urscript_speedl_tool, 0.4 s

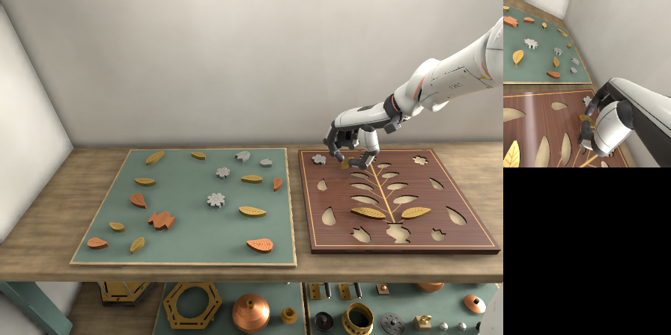R 233 548 655, -3 100 -3, -70 0 71, 4, tips 24 47 155, 26 82 157, 9 64 89, -15 61 80, -32 59 73. Base. Camera 605, -2 65 76, 100 4 0

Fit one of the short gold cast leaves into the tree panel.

speedl(in_tool([-0.145, -0.154, 0.017, -0.03, 0.00, 0.84]), a=5)
rq_move(255)
set_thumb([0.000, 0.000, 0.000])
set_index([0.000, 0.000, 0.000])
set_middle([0.000, 0.000, 0.000])
set_ring([0.000, 0.000, 0.000])
set_little([0.000, 0.000, 0.000])
set_base([0.000, 0.000, 0.000])
